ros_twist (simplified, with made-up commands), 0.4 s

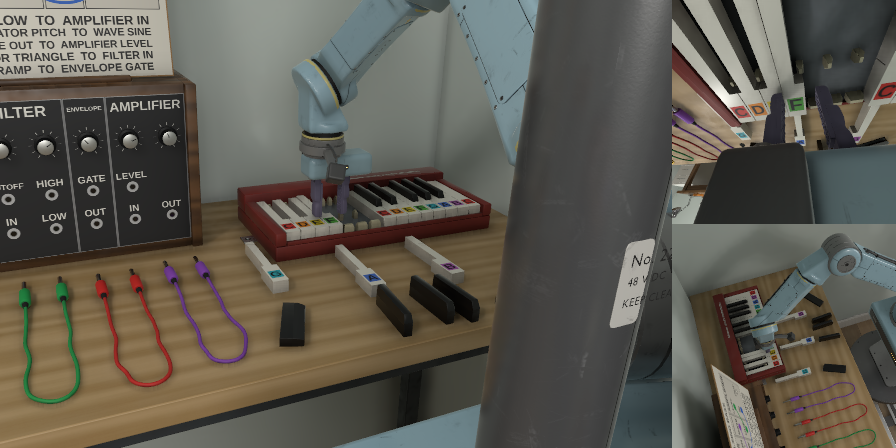R 646 -31 60, 0 0 -100, 1 -100 0, 31. Camera -220 361 415, 84 -41 -37, -42 -91 4

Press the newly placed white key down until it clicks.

twist: {linear: {x: 0.001, y: -0.044, z: -0.001}, angular: {x: -0.22, y: 0.00, z: 0.00}}
gripper: {position: 0.031}
